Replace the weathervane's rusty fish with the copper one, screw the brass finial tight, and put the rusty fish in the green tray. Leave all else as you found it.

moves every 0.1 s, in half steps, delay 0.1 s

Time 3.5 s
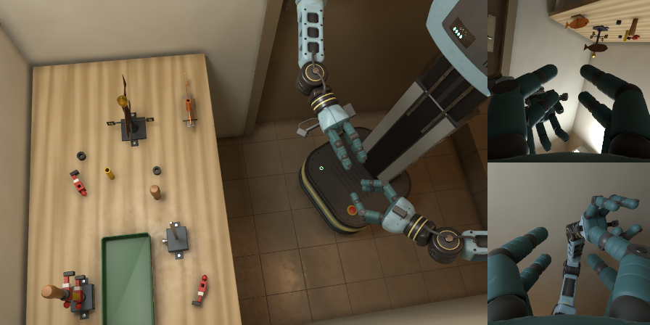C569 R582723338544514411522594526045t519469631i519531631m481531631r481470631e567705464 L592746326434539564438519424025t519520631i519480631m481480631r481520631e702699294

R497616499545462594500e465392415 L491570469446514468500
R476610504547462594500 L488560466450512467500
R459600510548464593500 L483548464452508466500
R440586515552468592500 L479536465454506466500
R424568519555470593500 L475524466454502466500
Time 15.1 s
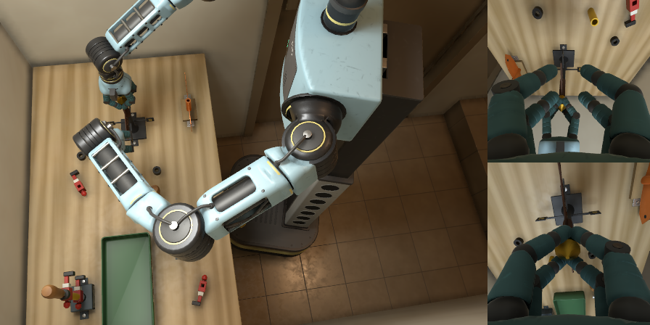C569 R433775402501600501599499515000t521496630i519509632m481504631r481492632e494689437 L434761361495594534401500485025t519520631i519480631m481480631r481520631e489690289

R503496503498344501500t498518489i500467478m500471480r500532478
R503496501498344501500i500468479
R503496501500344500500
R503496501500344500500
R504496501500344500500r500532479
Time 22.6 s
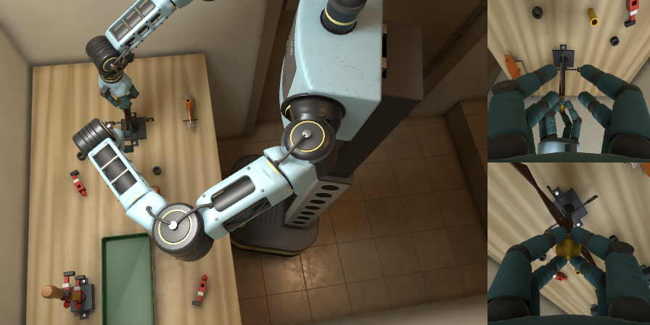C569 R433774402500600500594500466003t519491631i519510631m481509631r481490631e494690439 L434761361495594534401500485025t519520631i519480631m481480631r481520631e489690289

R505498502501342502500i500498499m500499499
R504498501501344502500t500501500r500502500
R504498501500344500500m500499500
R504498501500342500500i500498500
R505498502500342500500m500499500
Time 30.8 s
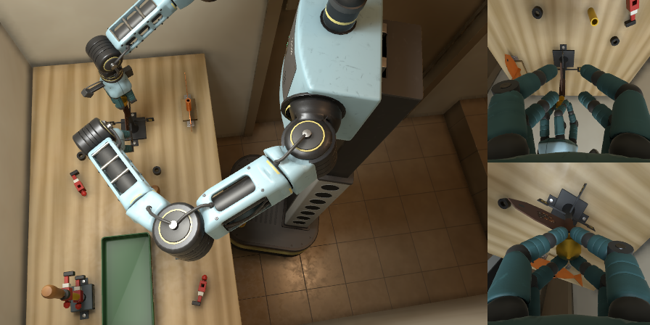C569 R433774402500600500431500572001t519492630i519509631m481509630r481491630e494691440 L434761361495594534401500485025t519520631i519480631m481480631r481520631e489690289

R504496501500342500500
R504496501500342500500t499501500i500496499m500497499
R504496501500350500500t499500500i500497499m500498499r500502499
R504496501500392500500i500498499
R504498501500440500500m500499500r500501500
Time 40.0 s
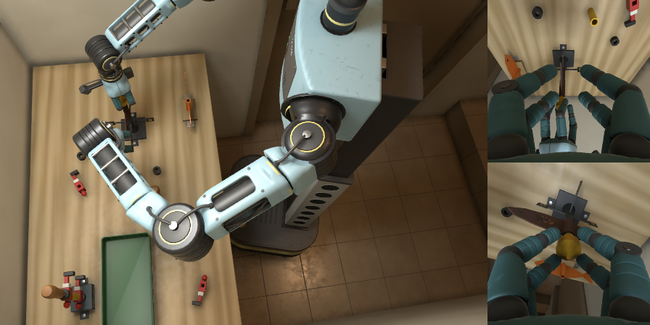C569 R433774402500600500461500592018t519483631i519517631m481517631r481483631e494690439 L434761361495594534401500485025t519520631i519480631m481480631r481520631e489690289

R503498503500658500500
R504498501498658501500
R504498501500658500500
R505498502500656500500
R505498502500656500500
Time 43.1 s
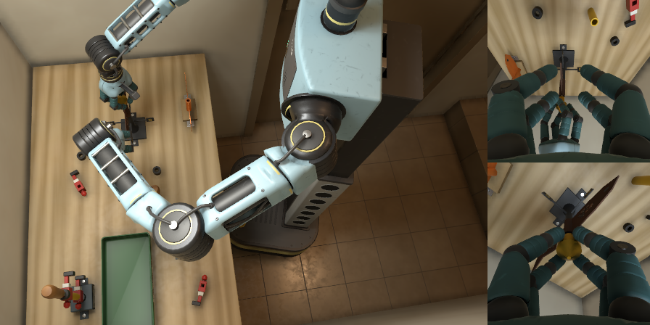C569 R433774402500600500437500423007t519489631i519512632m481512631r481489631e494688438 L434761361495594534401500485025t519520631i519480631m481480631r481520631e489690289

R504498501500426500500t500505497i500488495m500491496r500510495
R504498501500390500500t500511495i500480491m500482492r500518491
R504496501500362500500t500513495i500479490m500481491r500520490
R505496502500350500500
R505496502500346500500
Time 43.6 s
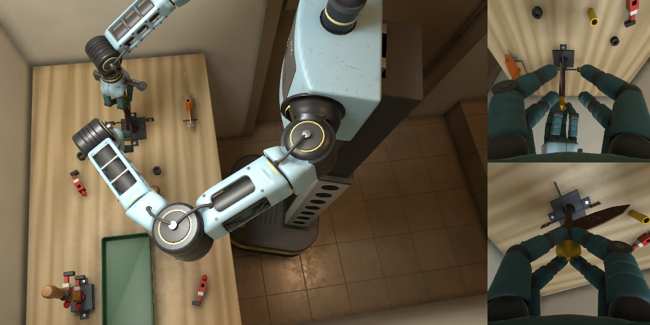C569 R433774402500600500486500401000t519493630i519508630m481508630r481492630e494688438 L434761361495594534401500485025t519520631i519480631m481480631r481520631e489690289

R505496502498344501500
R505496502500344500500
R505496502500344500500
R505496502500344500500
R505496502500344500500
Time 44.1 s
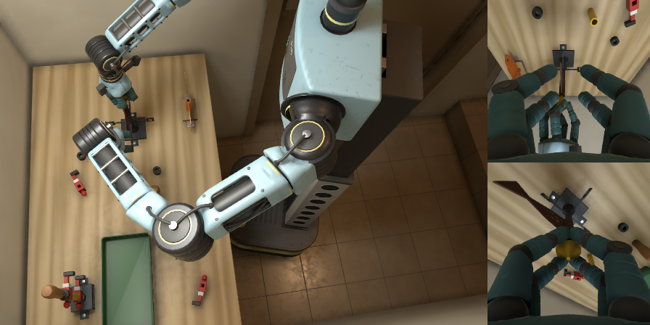C569 R433774402500600500582500442000t520494629i519508630m481508630r481492630e494689439 L434761361495594534401500485025t519520631i519480631m481480631r481520631e489690289

R505496502500344500500
R505496502500344500500
R505496502498344501500
R505496502498344501500
R505496502498344501500
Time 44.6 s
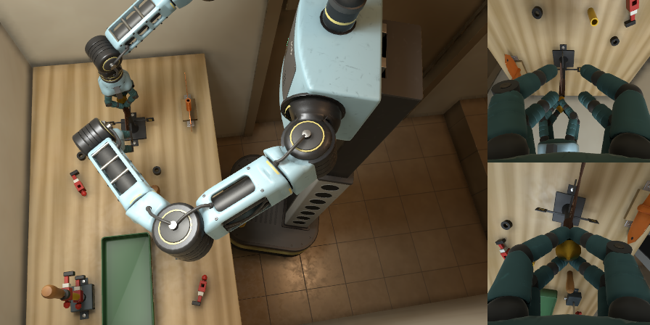C569 R433774402500600500589499546000t520494629i519508630m481508630r481492630e494690439 L434761361495594534401500485025t519520631i519480631m481480631r481520631e489690289

R505496502500344500500
R504496501500344500500
R504496501500344500500
R504494501498344501500
R505496502498344501500
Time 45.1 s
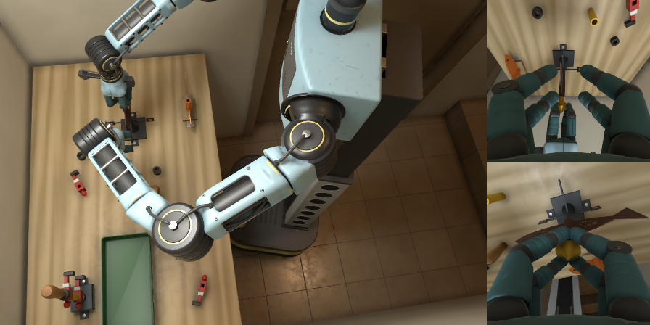C569 R433774402501600500499500600000t520495629i519507630m481508630r481492630e494691439 L434761361495594534401500485025t519520631i519480631m481480631r481520631e489690289

R505496502498344501500
R505494502500344500500
R505494502500344500500
R505492502500346500500
R505494502500346500500
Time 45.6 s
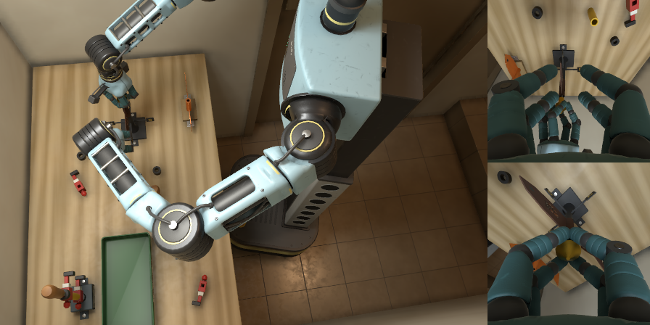C569 R433773402500600500410500544000t520495629i519507630m481508630r481492630e494691440 L434761361495594534401500485025t519520631i519480631m481480631r481520631e489690289

R505494502500352500500
R505496502500392500500
hold
hold
hold
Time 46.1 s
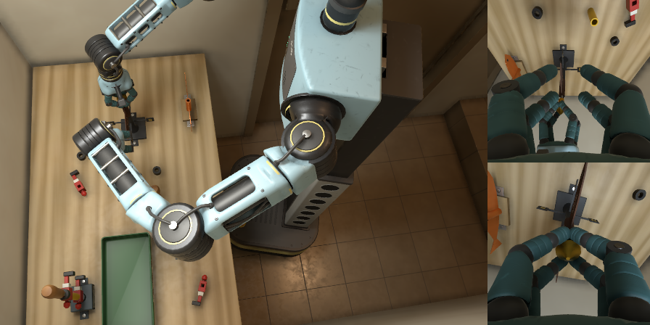C569 R433773402500600500409500458000t520495629i519507630m481508630r481492630e494691441 L434761361495594534401500485025t519520631i519480631m481480631r481520631e489690289

hold
hold
R505472502
R501446504498500501500 L504500505
R486420516496508506500e491450533 L503504526
R468410529493516511500 L504512552
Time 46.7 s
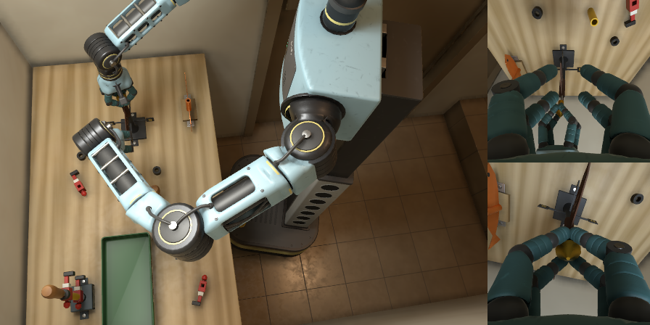C569 R433770402500600500410500457000t520495629i519507630m481508630r481492630e494689442 L434761361495594534401500485025t519520631i519480631m481480631r481520631e489690289

R439414550492532520500 L501520585
R417426566490542525500 L500528613
R404436575487550530500 L498532630
R402442576488550532500 L498534637
R417452564489544529500 L501540633
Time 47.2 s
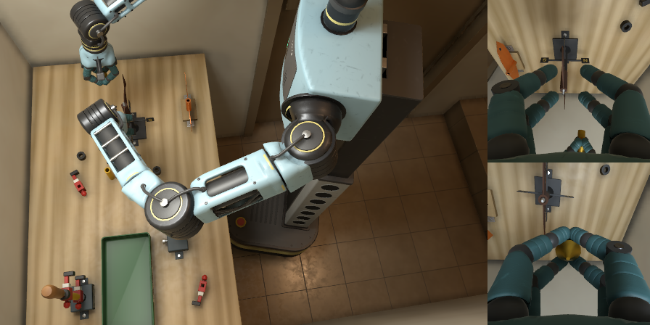C569 R420754411487599496404486477000t520495629i519507630m481508630r481492630e493680449 L434766378496594534401501485025t519520631i519480631m481480631r481520631e484693302

R437462550493534522500 L503550620
R464476530495520515500 L504564592
R486486514 L503572561
L503572531
R504496499501502502500 L502564512
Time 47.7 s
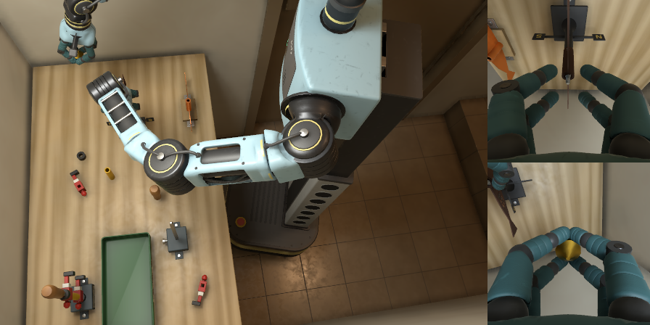C569 R406747421472596495404472500000t520495629i519507630m481508630r481492630e493679450 L433777400496594534401501485025t519520631i519480631m481480631r481520631e482700325

L503542501
L504522499
hold
hold
hold
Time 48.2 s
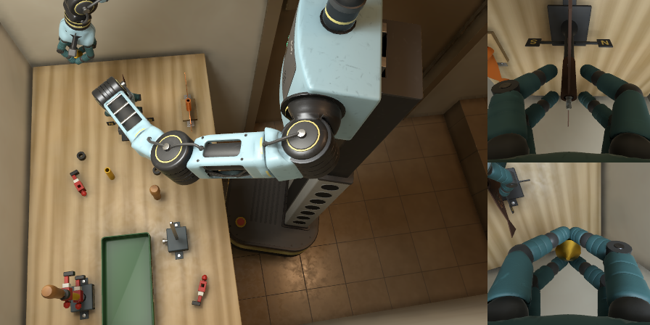C569 R406747420471596495404471501000t520495629i519507630m481508630r481492630e493679450 L433785402495594534401500485025t519520631i519480631m481480631r481520631e484704330

hold
hold
hold
L503496497
R506496500
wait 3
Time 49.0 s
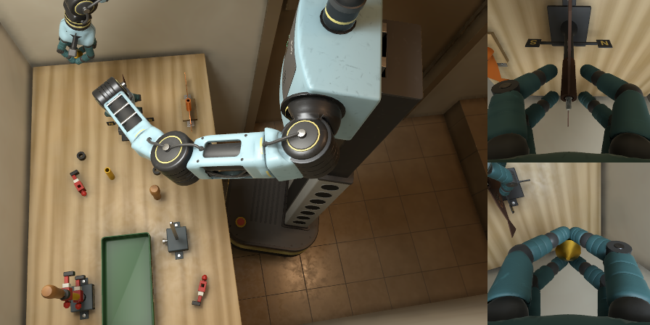C569 R406747420471596495404471501000t520495629i519507630m481508630r481492630e493679450 L433785402495594534401500485025t519520631i519480631m481480631r481520631e484704330

Lt500495500i500504500m500504500r500496500
hold
Lt500495500i500504500m500504500r500496500
Lt500494500i500504500m500504500r500496500
L504498499t500495500i500504500m500504500r500496500
Lt500494500i500504500m500504500r500496500
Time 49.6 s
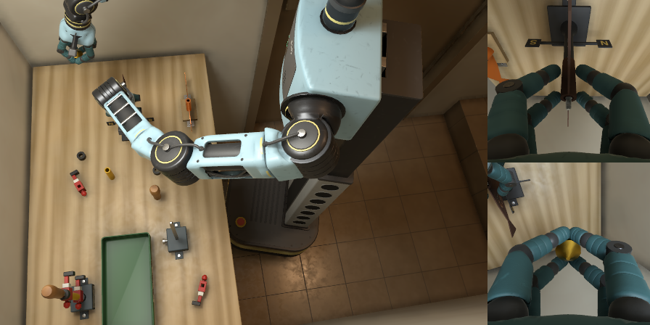C569 R406747420471596495404471501000t520495629i519507630m481508630r481492630e493679451 L433785402495594534401500485015t519514631i519484631m481484631r481516631e484704330

Lt500494500i500504500m500504500r500496500
Lt500494500i500504500m500504500r500496500
Lt500495499i500504500m500504500r500496500
Li500504500m500504500r500496500
L504486499t500499500i500499500m500504500r500496500
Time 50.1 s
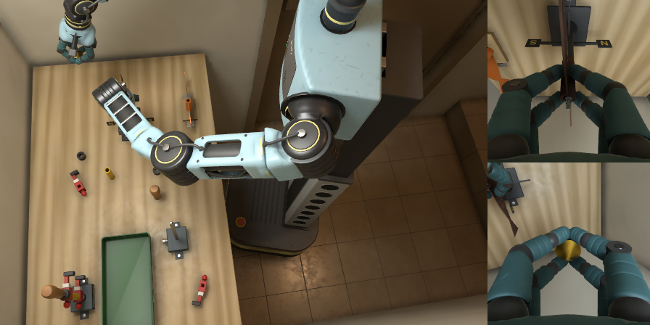C569 R406747420471596495404471501000t520495629i519507630m481508630r481492630e493679451 L433785402495594534401500485000t519506631i519489631m481490631r481510631e484704330

L504464499i500499500m500504500r500496500
L504436499m500502500r500501500
L504412499t500492496i500513495m500510495r500489495
L505398496t500485492i500524488m500521488r500479488
L504392494498500501500t500480488i500531481m500528481r500470481
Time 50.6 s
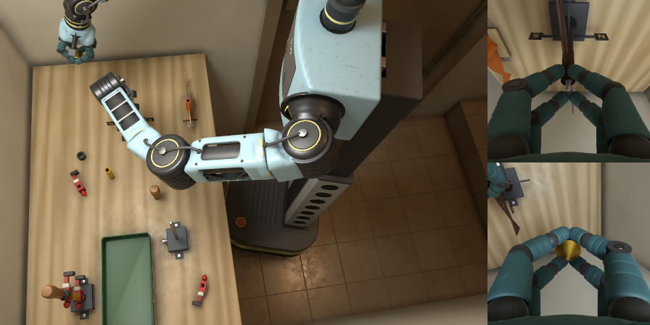C569 R406747420471596495404471501000t520495629i519507630m481508630r481492630e493679451 L433777402495594534401500485000t519504631i519490631m481494631r481508631e482700326

L504408469499500503500r500472482
L504438428501500504500r500473482
L507472389505500507500
L507498361505500509500
L509512348506500511500
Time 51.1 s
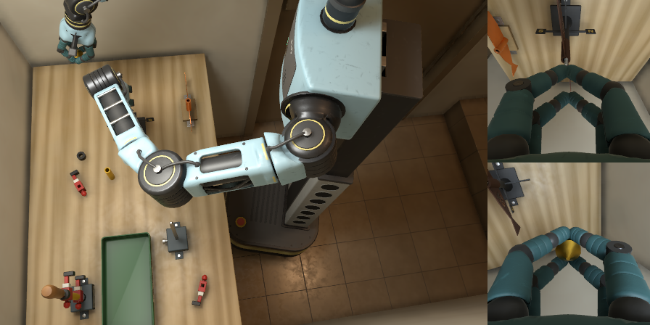C569 R406747421471596495404471501000t520495629i519507630m481508630r481492630e493679451 L433761390491593535401497485000t519503630i519493630m481495630r481505630e482693306

L508518344504502511500t500485491i500524485m500523485r500477485e551492377
L508522344503502509500t500491495i500515492m500514492r500486492e557488388
L507522349503502509500t500498498i500505497m500504497r500496497
L509526348502502510500t500501500i500501499m500499499r500500499
L510530350502500512500i500501499r500500499
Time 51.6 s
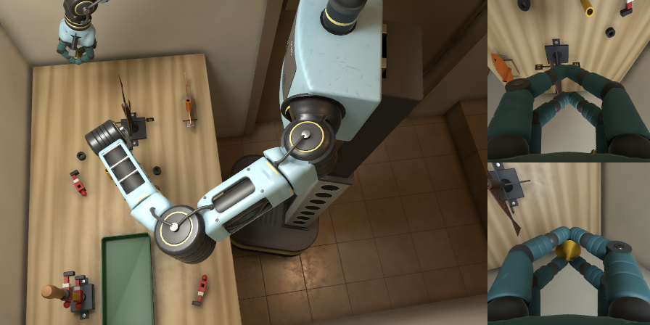C569 R406747420471596495404471501000t520495629i519507630m481508630r481492630e493679451 L434765362485591538402490485000t519504630i519492630m481495630r481506630e491691286

L508532351500500513500i500501499
L508536352499500515500t500500499
L508540352497502516500
L508544352495502517500t500499499i500502499
L509546354493502517500t500492496i500512494m500512494r500488494
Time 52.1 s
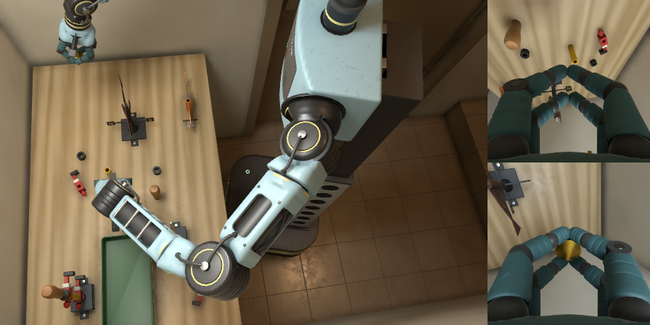C569 R406747420471596495404471501000t520495629i519507630m481508630r481492630e493679450 L435772331477589539403481486000t519505630i519491630m481493629r481507630e506690271

L508550357492500518500t500501502i500499502m500499502r500501502
L509554359492500518500t500502502i500499502r500501502
L509558361490502519500
L508558363490502519500i500502500m500501500r500498500
L508556369488502519500t500499499i500502499m500502499r500498499
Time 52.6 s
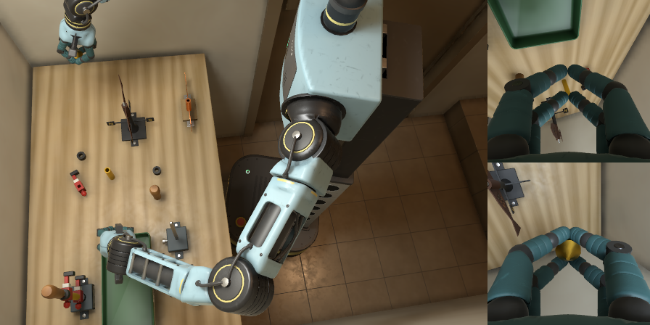C569 R406747420471596495404471501000t520495629i519507630m481508630r481492630e493679450 L436784298466587535406468488000t519507631i519491631m481492631r481508631e516691265

L508550387489500517500t500490494i500514492m500514492r500486492
L508540410490500514500t500483490i500524485m500524485r500476485
L506526440t500484490i500525484m500525484r500476484
L506514468496500506500t500491495i500514492m500515492r500486492
Lt500498499i500504498m500504498r500496498
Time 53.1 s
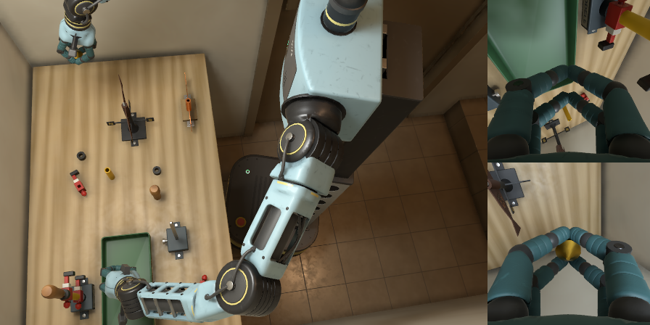C569 R406747420471596495404471501000t520495629i519507630m481508630r481492630e493679450 L437793279458585530409459491000t519504629i519494629m481495629r481505629e518695266

Lt500501501i500499500m500499500r500501500
Lt500501501
Lt500501500
Lm500501499
Lt500493496i500512494m500512494r500488494
L501496504t500485491i500522486m500522486r500478486
L502496506t500483489i500526482m500526482r500474482
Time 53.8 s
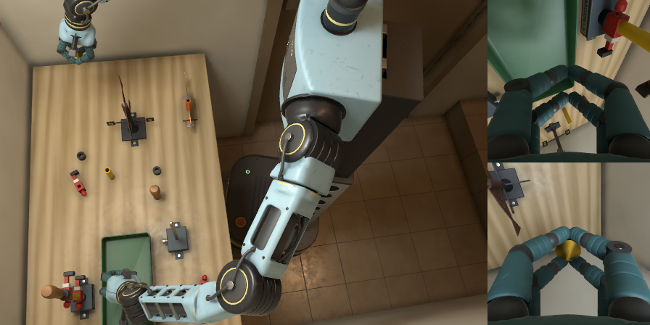C569 R406747420471596495404471501000t520495629i519507630m481508630r481492630e493679450 L437793277457585529410458491000t519505629i519493629m481494629r481506629e519695266

Lt500489494i500517490m500517490r500483489
Lt500496498i500507496m500507496r500493496
L503498503t500503502i500498501m500498501r500502501
Lt500503501i500498500
Li500498500m500498500r500502500
L502496506i500499500m500499500
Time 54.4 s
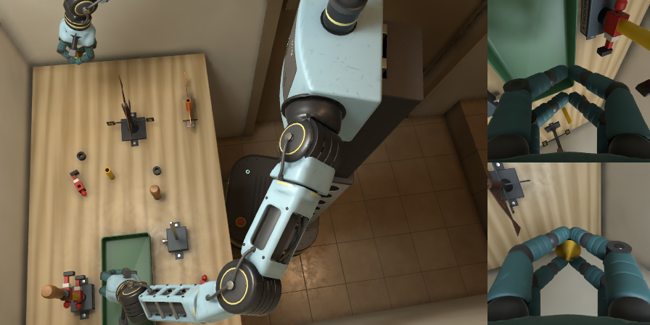C569 R406747420471596495404471501000t520495629i519507630m481508630r481492630e493679450 L437793278457585529410457491000t519507630i519492629m481493629r481507630e519695266

L502488523503500497500t500504501i500497501m500496501r500504501
L500474547504498494500t500510502i500491502m500490502r500510502
L499456581507496489500t500514502i500487502m500486502r500514502
L497442610510496486500
L496434629510496481500t500506500
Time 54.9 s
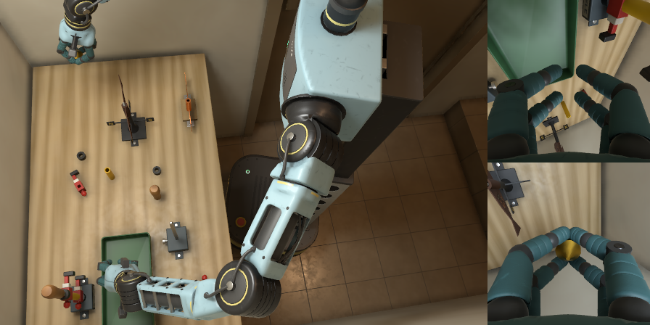C569 R406747420471596495404471501000t520495629i519507630m481508630r481492630e493679450 L437789286460586531408461489019t519518631i519483631m481483631r481517631e518693265

L495430640510496481500i500498500m500498500r500503500e469476509
L497432646510494480500
L498436647510494481500r500499500
L497442650508494482500t500499500m500501500
L496448654507494483500
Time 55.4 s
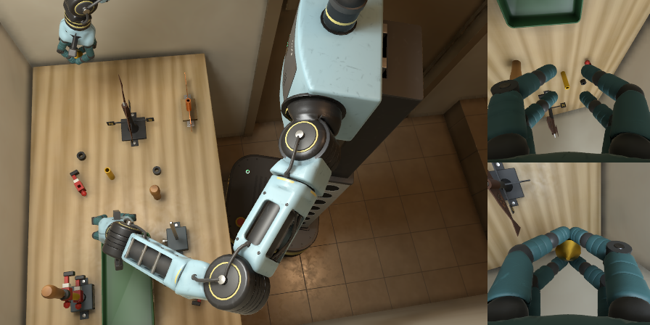C569 R406747420471596495404471501000t520495629i519507630m481508630r481492630e493679450 L436776314470588536405475483027t519521631i519479631m481478631r481522631e513688266

L497454656505494483500i500501500r500499500
L498460658505494483500m500501500
L498468660503496484500e425512570
L501476661501496485500e420512584
L501482661500496487500
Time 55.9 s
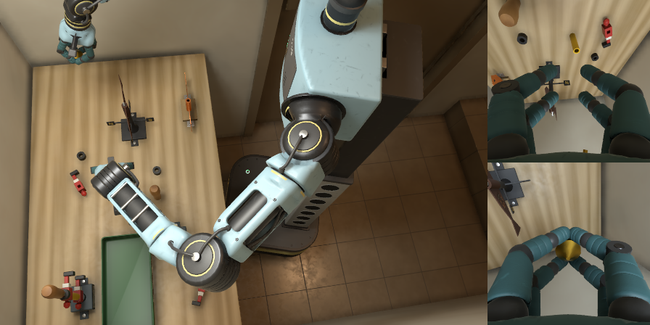C569 R406747420471596495404471501000t520495629i519507630m481508630r481492630e493679450 L434768346479590538403487479025t519520631i519480631m481480631r481520631e501690276

L499488662498496488500
L501492661498496488500
L501494661496494489500
L501498661496494489500
L501504655497496491500
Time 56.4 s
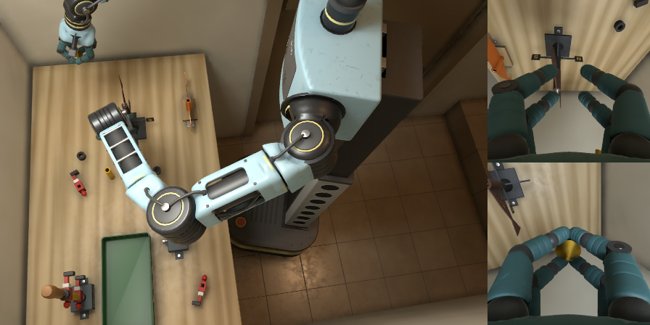C569 R406747420471596495404471501000t520495629i519507630m481508630r481492630e493679450 L433767379487593535403496476025t519520631i519480631m481480631r481520631e486693297

L502526629497496492500
L503550597498498494500
L504568558
L503576526
L503572508
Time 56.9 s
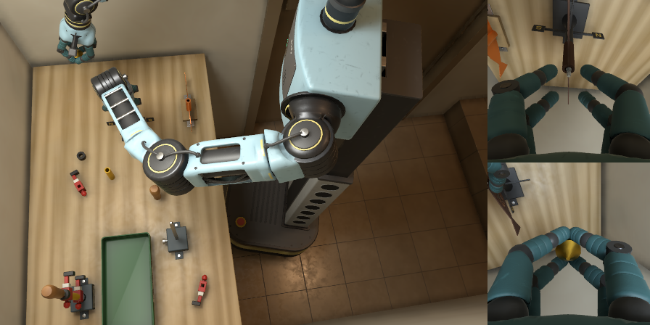C569 R406747421471596495404471501000t520495629i519507630m481508630r481492630e493679451 L433775402492594533403501474025t519520631i519480631m481480631r481520631e481698323

L501564497
L503542497
L503522497
hold
hold
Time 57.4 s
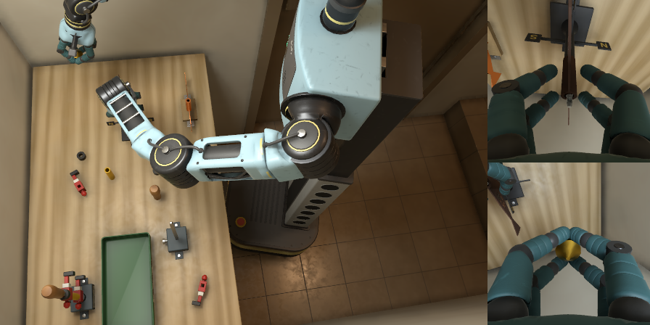C569 R406747420471596495404471501000t520495629i519507630m481508630r481492630e493679451 L433785402491594534403500474025t519520631i519480631m481480631r481520631e484704329

hold
hold
L504498499
L503498497
L505498496
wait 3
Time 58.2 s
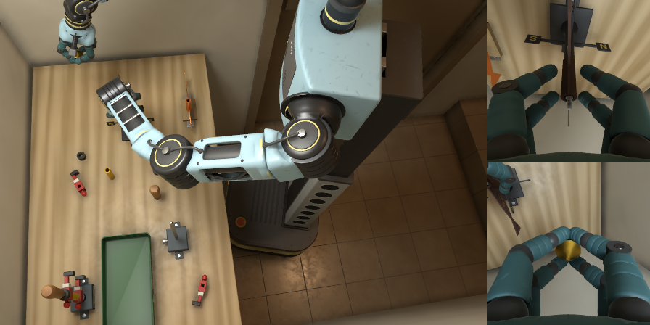C569 R406747420471596495404471501000t520495629i519507630m481508630r481492630e493679451 L433785401491594533403500474025t519520631i519480631m481480631r481520631e484704328

Lt500495500i500505500m500505500r500495500
hold
Lt500495500m500505500r500495500
Lt500495500i500505500m500505500r500495500
Lt500495500i500505500m500505500r500495500
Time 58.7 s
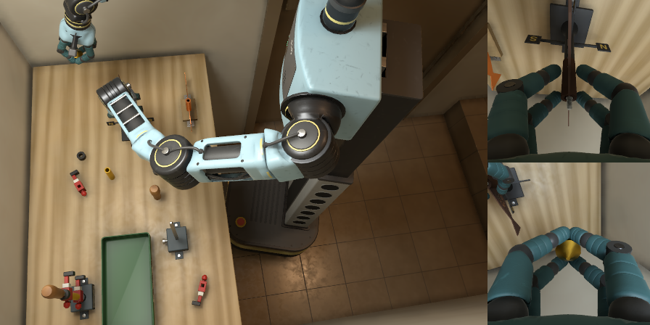C569 R406747420471596495404471501000t520495629i519507630m481508630r481492630e493679451 L433785401491594533403500474015t519515631i519484631m481484631r481516631e484704328

Lt500495500m500505500r500495500
Lt500495500i500505500m500505500r500495500
Lt500495500i500505500m500505500r500495500
Lt500495500i500505500m500505500r500495500
Lt500495500i500505500m500505500r500495500
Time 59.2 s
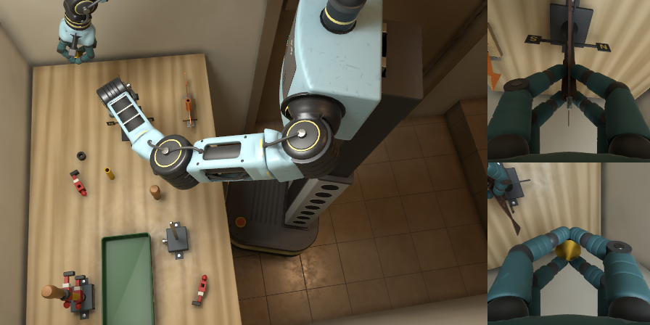C569 R406747420471596495404471501000t520495629i519507630m481508630r481492630e493679451 L433785401491594533403500474001t519508631i519491631m481491631r481509631e484704328

Lt500498499i500501499m500502499r500498499
Lt500491495i500512493m500513493r500487493
Lt500484491i500523486m500523486r500476486
Lt500480488i500530481m500529481r500470480
hold
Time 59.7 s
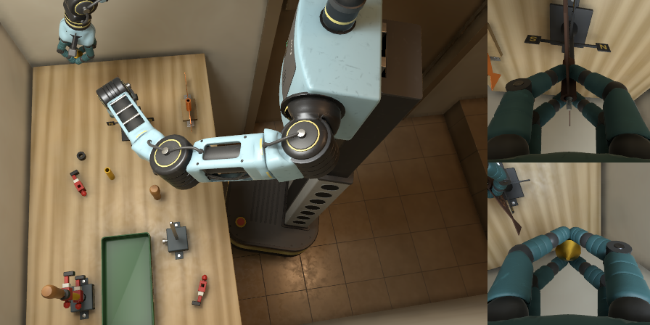C569 R406747420471596495404471501000t520495629i519507630m481508630r481492630e493679451 L433785401491594533403500474000t519505631i519493630m481494630r481506631e484704328

Li500528482r500472481
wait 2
L504476499
L504452499500498500500
L504426499
L504414499
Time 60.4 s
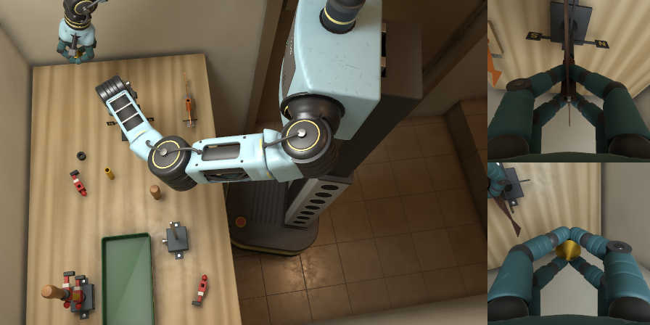C569 R406747420471596495404471501000t520495629i519507630m481508630r481492630e493678451 L433781401491594533404500474000t519505630i519493630m481494630r481506630e483703327

L504408501
L504406501
L504414501e483454489
L502426499498500501500e488460491
L502452499
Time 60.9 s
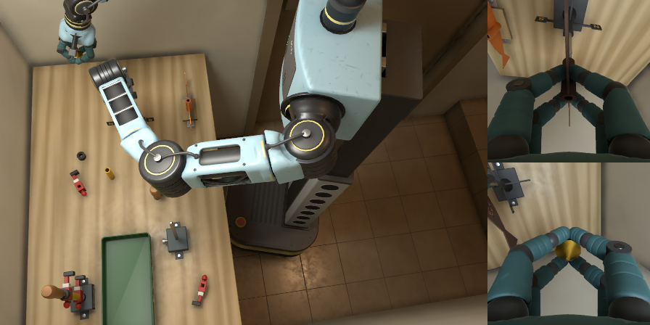C569 R406747420471596495404471501000t520495629i519507630m481508630r481492630e493679451 L433764402490594533404500473000t519505630i519493630m481494630r481506630e480695321

L502474499
hold
hold
hold
L504500475
L504504447501502504500
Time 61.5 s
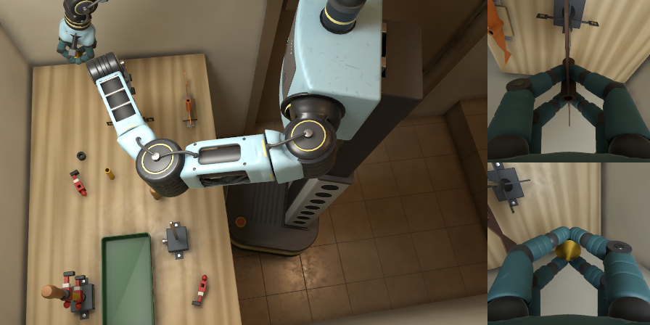C569 R406747420471596495404471501000t520495629i519507630m481508630r481492630e493679451 L433759401490594533404499473000t519505630i519493630m481494630r481506630e479691320

L505512407502502506500
L506516376505504509500
L507520353505504509500
L507520342506506511500
L507522338504506511500
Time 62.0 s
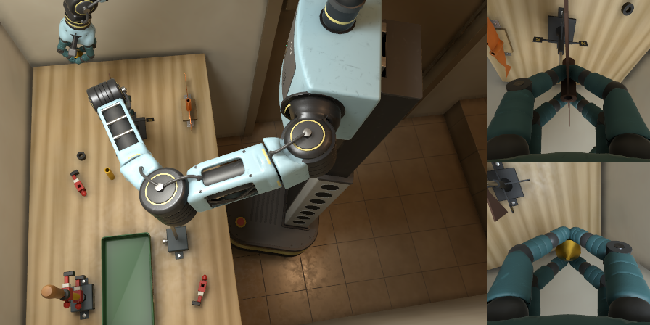C569 R406747420471596495404471501000t520495629i519507630m481508630r481492630e493679451 L433762384487593535403496475000t519505630i519493630m481494630r481506630e483692303

L508524340502506512500
L509526342502504512500
L509530342500504513500
L507532342498506513500
L507538342497506514500e563486439
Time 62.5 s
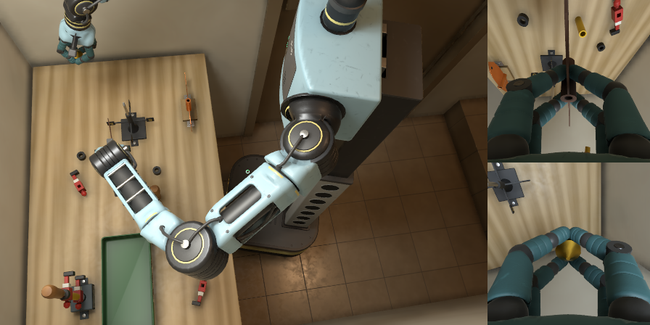C569 R406747420471596495404471501000t520495629i519507630m481508630r481492630e493679451 L434767351480590538403488478000t519505630i519493630m481494630r481506630e497691279

L508542346497506514500
L508546346495504517500
L509548348493506517500
L510552350492506518500
L510556352490506519500
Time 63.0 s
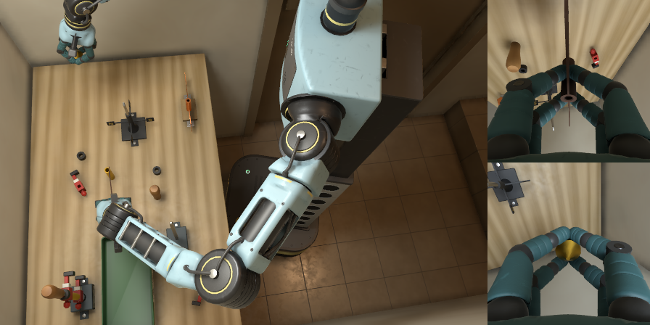C569 R406747420471596495404471501000t520495629i519507630m481508630r481492630e493679451 L435776319472589537404478482000t519505630i519493630m481494630r481506630e510689268

L510560352489506521500
L510562356489506521500
L509558367488504519500
L507548391489504517500
L507536419490502512500t500482490m500528481
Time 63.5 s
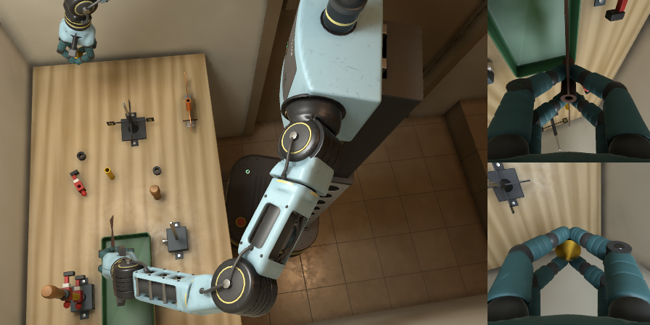C569 R406747420471596495404471501000t520495629i519507630m481508630r481492630e493679451 L436789289462586533407464488000t519505630i519493630m481494630r481506630e517692266

L506522451493502509500
hold
hold
hold
hold
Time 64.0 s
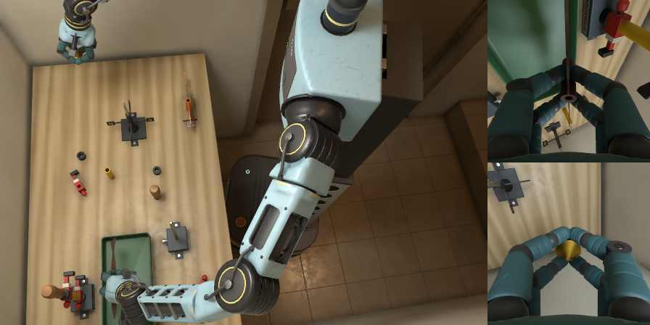C569 R406747420471596495404471501000t520495629i519507630m481508630r481492630e493679451 L437794277457585530410458491000t519505630i519493630m481494630r481506630e518696266

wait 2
L503496503
L502496506
hold
L502496506
hold
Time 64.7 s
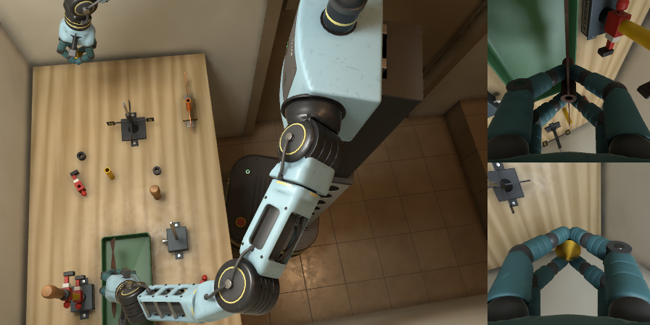C569 R406747420471596495404471501000t520495629i519507630m481508630r481492630e493679451 L437794278457585530410458491000t519505630i519493630m481494630r481506630e518695266

hold
hold
L501520502
L501546502
L499572504503498501500
L501582504
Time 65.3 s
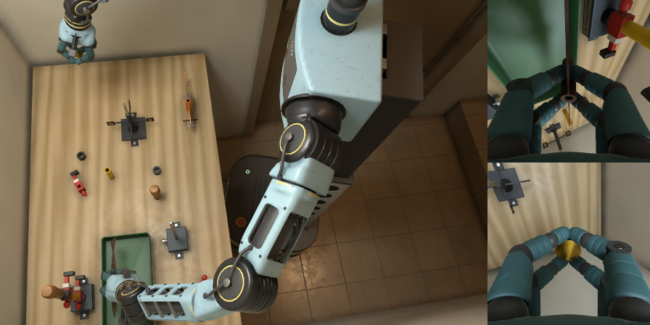C569 R406747420471596495404471501000t520495629i519507630m481508630r481492630e493679451 L436797278457585530410458491000t519505630i519493630m481494630r481506630e517698268

L504576505
L506562504
L505538502
hold
hold
